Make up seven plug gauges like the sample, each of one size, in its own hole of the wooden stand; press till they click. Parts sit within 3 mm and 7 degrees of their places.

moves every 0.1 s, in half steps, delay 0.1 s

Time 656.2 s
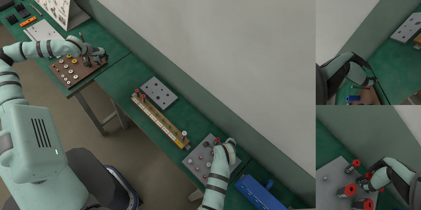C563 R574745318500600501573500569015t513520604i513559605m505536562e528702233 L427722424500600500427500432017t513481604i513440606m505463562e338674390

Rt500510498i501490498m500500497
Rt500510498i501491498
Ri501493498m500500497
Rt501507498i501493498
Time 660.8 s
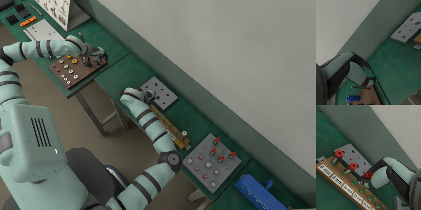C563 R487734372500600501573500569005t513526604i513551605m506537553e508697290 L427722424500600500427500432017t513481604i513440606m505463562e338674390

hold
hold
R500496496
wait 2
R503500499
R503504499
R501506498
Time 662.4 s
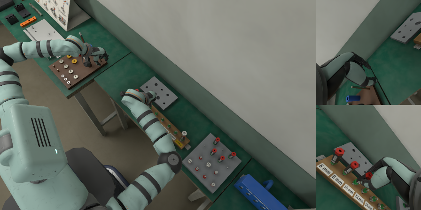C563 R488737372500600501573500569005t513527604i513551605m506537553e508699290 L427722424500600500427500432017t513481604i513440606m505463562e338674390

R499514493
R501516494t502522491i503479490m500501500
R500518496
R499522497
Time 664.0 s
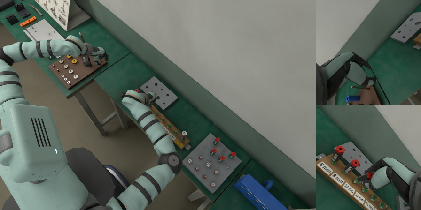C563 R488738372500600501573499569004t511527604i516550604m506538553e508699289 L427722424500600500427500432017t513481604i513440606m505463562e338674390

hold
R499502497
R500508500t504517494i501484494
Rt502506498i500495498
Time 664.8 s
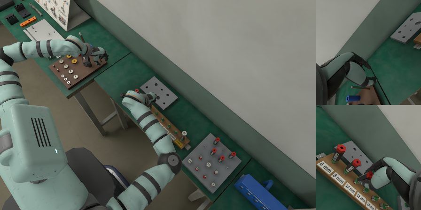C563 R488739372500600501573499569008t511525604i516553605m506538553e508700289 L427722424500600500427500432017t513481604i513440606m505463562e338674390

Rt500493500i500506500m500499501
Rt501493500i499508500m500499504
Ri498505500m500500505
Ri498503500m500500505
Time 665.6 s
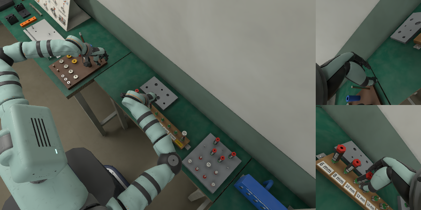C563 R488739372500600501573499569019t512517605i513561605m506537561e508700289 L427722424500600500427500432017t513481604i513440606m505463562e338674390

Rm499500502
hold
hold
R500474496
R507450492
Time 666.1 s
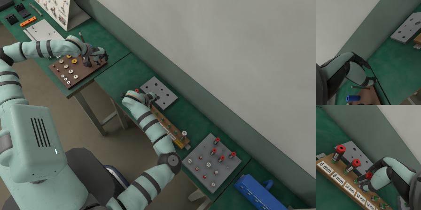C563 R488739372500600501573500569019t512517605i513561605m505536562e508700290 L427722424500600500427500432017t513481604i513440606m505463562e338674390

R531448481
R559462464
R577480451m500500499
R589494446
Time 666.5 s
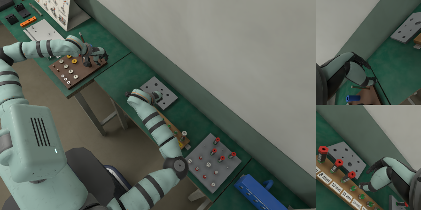C563 R499729365500600501573499569019t513517605i513562605m505536563e516695281 L427722424500600500427500432017t513481604i513440606m505463562e338674390

R592498446
R590500445
R590500445
R590500445
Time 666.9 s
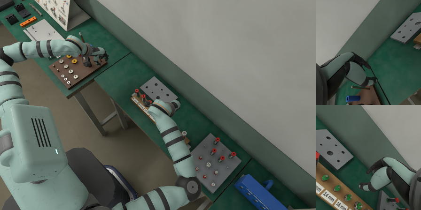C563 R517730355500600501573499569019t513517605i513562605m505536562e522696269 L427722424500600500427500432017t513481604i513440606m505463562e338674390

R590500445
R591500447
R591500447
R590500445
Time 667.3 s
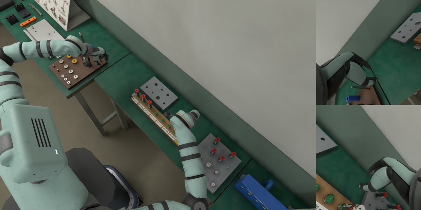C563 R538730343500600501573500569019t513517605i513562605m505536562e527697254 L427722424500600500427500432017t513481604i513440606m505463562e338674390

R590500445
R589500446
R582502451
R569504458
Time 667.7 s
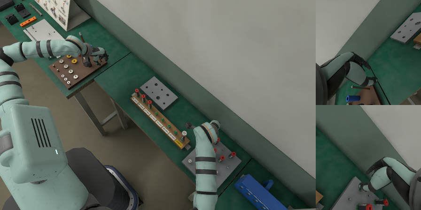C563 R558731331499600501573500569019t513517605i513562605m505536562e529696242 L427722424500600500427500432017t513481604i513440606m505463562e338674390

R543514471
R519524486
R505518496
R501506498
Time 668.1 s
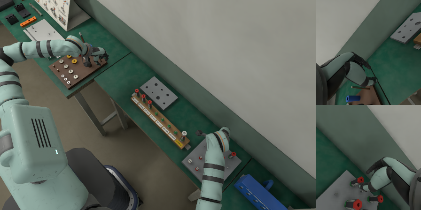C563 R566735326500600501573500569019t513517605i513562605m505536562e529697238 L427722424500600500427500432017t513481604i513440606m505463562e338674390

hold
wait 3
R496498500
hold
hold
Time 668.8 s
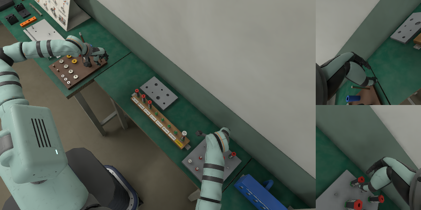C563 R566736327500600501573499569019t513517605i513562605m505536562e529698238 L427722424500600500427500432017t513481604i513440606m505463562e338674390

hold
R498512499
R498530499
R499536497
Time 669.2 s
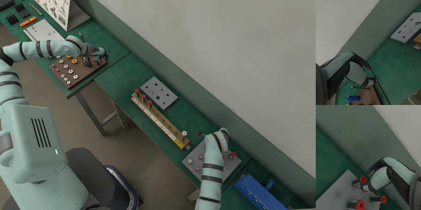C563 R566738327500600501573500569019t513517605i513562605m505536562e528698238 L427722424500600500427500432017t513481604i513440606m505463562e338674390

R499532497t500502500i500499501
R499518497t500504499i500498500
R498504499t501509498i501493499m501500498
Rt500501500i500498500m500500501
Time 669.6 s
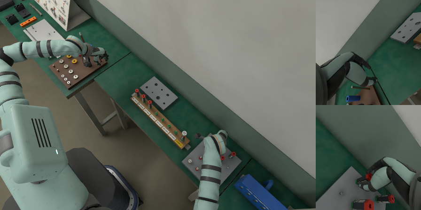C563 R566745327500600501573500569016t513520604i513560605m505536562e528702238 L427722424500600500427500432017t513481604i513440606m505463562e338674390

R499498497m500500501
Rt499499501i499499501
Rt500504500i500495500
Rt500505500i500494500
Rt500505500i500493500
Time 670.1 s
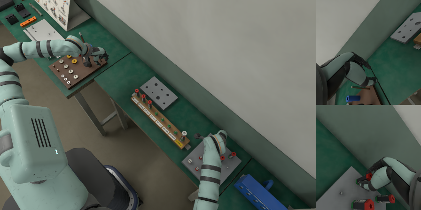C563 R566745327500600501573500569012t513522605i513557606m505536562e528702238 L427722424500600500427500432017t513481604i513440606m505463562e338674390

Rt500504500i500494500
Rt500499500i501493500
Rt500504499i501495498
Rt501509498i502492497m500500498
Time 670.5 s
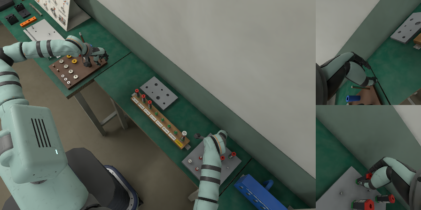C563 R566745327500600501573499569007t513524605i513551606m505536562e528702238 L427722424500600500427500432017t513481604i513440606m505463562e338674390

Rt501513496i501490496m500500497
hold
Rt501513496i501489496m500500497
Ri502489496
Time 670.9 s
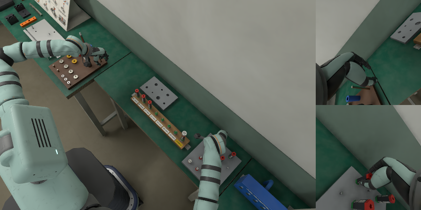C563 R566745327500600501573500569005t513526604i513550606m505537560e528702238 L427722424500600500427500432017t513481604i513440606m505463562e338674390

Rt501512497m500500497
R498494499
R498484499
R496470500m500500498
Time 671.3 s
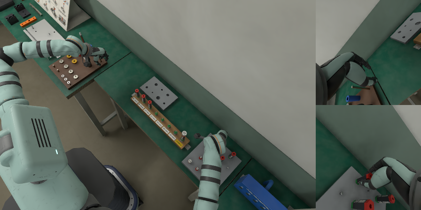C563 R566744327500600501573500569005t513526605i513550605m505537557e528702239 L427722424500600500427500432017t513481604i513440606m505463562e338674390

R483460506
R466456516
R442462527m500500498
R420470538
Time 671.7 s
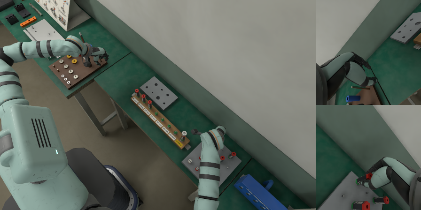C563 R559736331500600501573499569005t513526605i513550605m505537555e528698241 L427722424500600500427500432017t513481604i513440606m505463562e338674390

R412476543e501490539
R411478545m500501499
R412480543
R412482543
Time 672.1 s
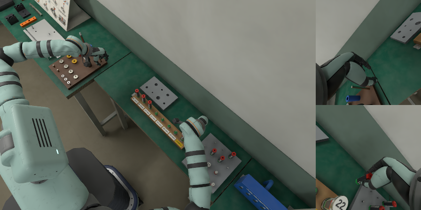C563 R542732340500600501573499568005t513526605i513550605m505537553e529697247 L427722424500600500427500432017t513481604i513440606m505463562e338674390

R410486544
R410488544
R412488543
R411490545
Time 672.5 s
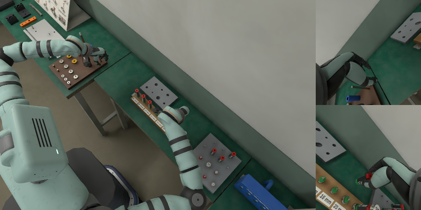C563 R522729350500600501573499568006t513526605i513550605m505538553e526696260 L427722424500600500427500432017t513481604i513440606m505463562e338674390

R410490544
R413490541
R422498537
R435508530
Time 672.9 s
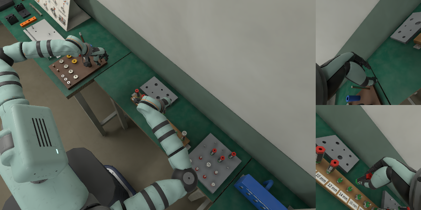C563 R501728361500600501573499568006t513526605i513550605m505538553e518694278 L427722424500600500427500432017t513481604i513440606m505463562e338674390

R462518515
R487528502
R497520496
R499506497
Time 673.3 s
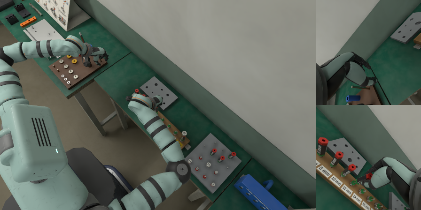C563 R495733364500600501573500569006t513526605i513550605m505538553e515697282 L427722424500600500427500432017t513481604i513440606m505463562e338674390

R501500498
hold
hold
hold
hold
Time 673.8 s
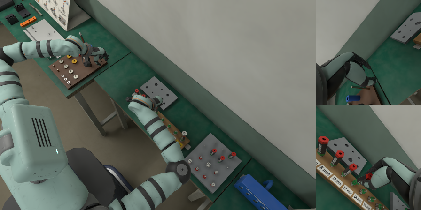C563 R496734364500600501573499569006t513526605i513550605m505538553e515698282 L427722424500600500427500432017t513481604i513440606m505463562e338674390

hold
R500496496
hold
Rt502512496
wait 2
R499500497
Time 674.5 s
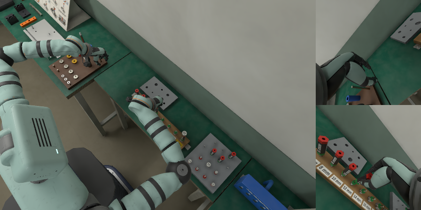C563 R496734364500600501573500569005t513526604i513551605m505538553e515698282 L427722424500600500427500432017t513481604i513440606m505463562e338674390

R499504497
R499506497
R499506497
R499506497
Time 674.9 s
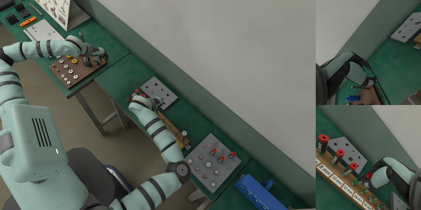C563 R496735364500600501573500569005t513526604i513551605m505538553e515698282 L427722424500600500427500432017t513481604i513440606m505463562e338674390

R499506497
hold
hold
hold
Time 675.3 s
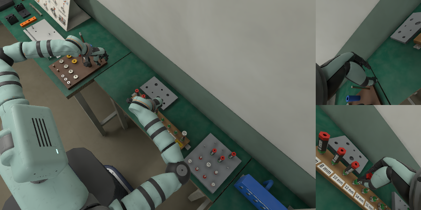C563 R496737364500600501573499569005t513526604i513551605m505538553e515699281 L427722424500600500427500432017t513481604i513440606m505463562e338674390

R499502497t502518494i503483494
R500510496t503524490i504477490
R500514496t503525490
R502516496i503476489
R500518496i504476489
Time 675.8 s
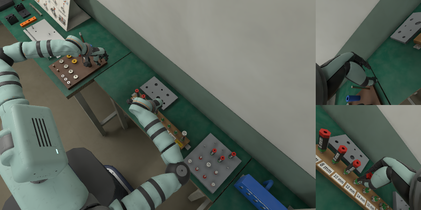C563 R496739364500600501573499569004t513527604i514550606m505538553e515701281 L427722424500600500427500432017t513481604i513440606m505463562e338674390

R500520496
R501520498
hold
R502506496
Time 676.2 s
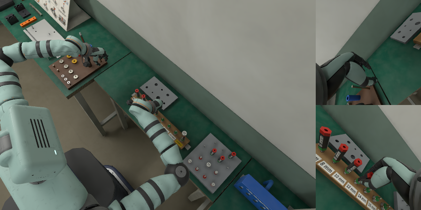C563 R496740364500600502573499569004t513527604i513550605m505538552e515702281 L427722424500600500427500432017t513481604i513440606m505463562e338675390

R502494496
R501488498
R499482497
R498482495
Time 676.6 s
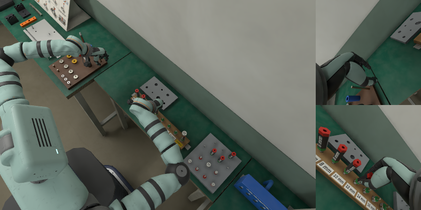C563 R496740364500600501573500569005t513527604i513550606m505538553e515701281 L427722424500600500427500432017t513481604i513440606m505463562e338675390

hold
hold
hold
hold
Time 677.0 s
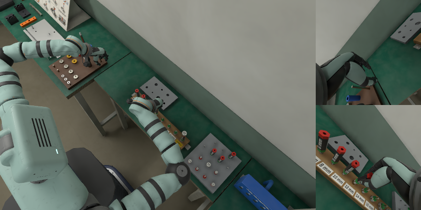C563 R496738364500600501573499569005t513527604i513550606m505538553e515700281 L427722424500600500427500432017t513481604i513440606m505463562e338674390

R497502496
R497506496t501518493i503481492
R499504497t500506498i501493498
R499500497t500499500i499500500
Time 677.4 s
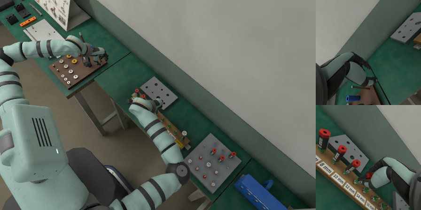C563 R496739364500600501573499569005t513527604i515550606m505538553e515701281 L427722424500600500427500432017t513481604i513440606m505463562e338674390

Rt501499500i497501500
Rt501499500i499502500
Rt501498500i499502500
Rt501495500i499506499m500500501
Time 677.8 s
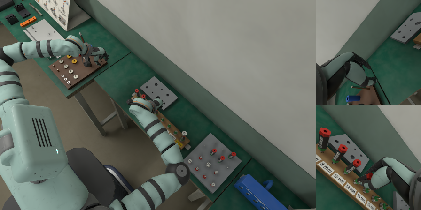C563 R496739364500600501573499569008t513524604i514553606m505538553e515701281 L427722424500600500427500432017t513481604i513440606m505463562e338674390

Rt500492500i499509499m500500503
Rt499495500i499507499m500499505
Rm500500505
Ri500501500m500500505
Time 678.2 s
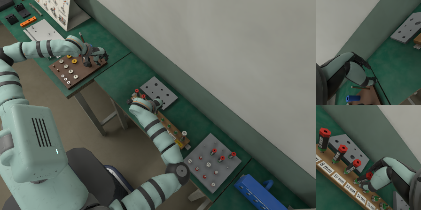C563 R496739364500600501573499569018t513518604i513560605m505537556e515701281 L427722424500600500427500432017t513481604i513440606m505463562e338674390

Rm500500504
Rm500500502
Rm500500502
Rm500500502
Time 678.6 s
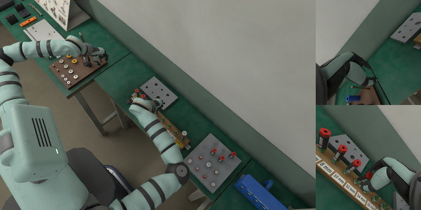C563 R496739364500600501573499569019t513517604i513562605m505537561e515701281 L427722424500600500427500432017t513481604i513440606m505463562e338674390

R499494497
R500472496m500500502
R508448490
R534446471
R561454451
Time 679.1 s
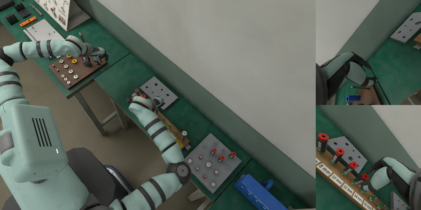C563 R497732362500600501573499569019t513517604i513562605m505537563e518696278 L427722424500600500427500432017t513481604i513440606m505463562e338674390

R576468437
R585478433
R585484433
R585486433
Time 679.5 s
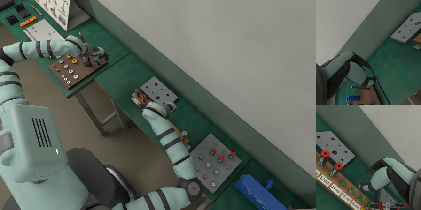C563 R515726349500600501573499569019t513517604i513562605m505537563e526694261 L427722424500600500427500432017t513481604i513440606m505463562e338674390

R585488433
R586492431
R588502432
R587510434
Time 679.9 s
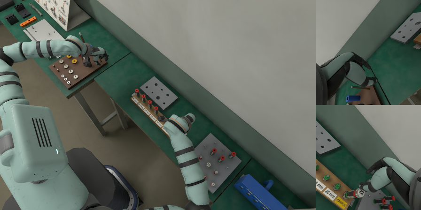C563 R532725336500600501573499569019t513517604i513562605m505537563e529693246 L427722424500600500427500432017t513481604i513440606m505463562e338674390

R584516435
R582520434
R577520440
R567522448
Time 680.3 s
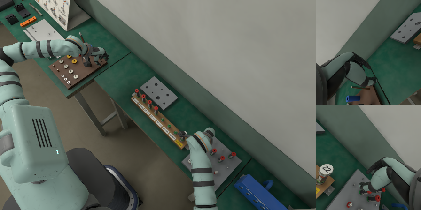C563 R551728321500600501573500569019t513517604i513562605m505537563e529693230 L427722424500600500427500432017t513481604i513440606m505463562e338674390

R542526466
R519528483
R506520494
R501508498
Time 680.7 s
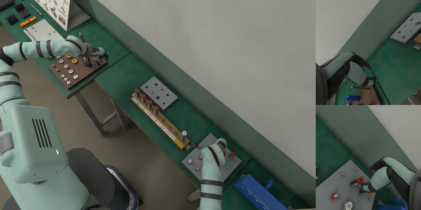C563 R561735313500600501573500569019t513517604i513562605m505537563e528695224 L427722424500600500427500432017t513481604i513440606m505463562e338674390

hold
hold
hold
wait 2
R497496501
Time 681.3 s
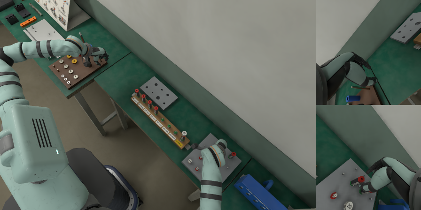C563 R561736313500600501573499569019t513517604i513562605m505537563e528696224 L427722424500600500427500432017t513481604i513440606m505463562e338674390

hold
hold
hold
R496514498
R496530498
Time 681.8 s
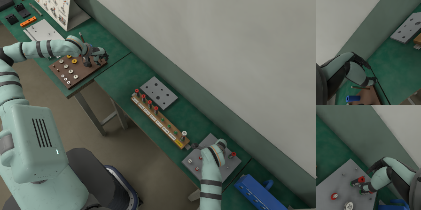C563 R561736314500600501573499569019t513517604i513562605m505537563e528696224 L427722424500600500427500432017t513481604i513440606m505463562e338674390

R498534499
R499532497t500502500i500498500
R499520497t500504500i500497500m500500499
R498506499t500501500i500499500
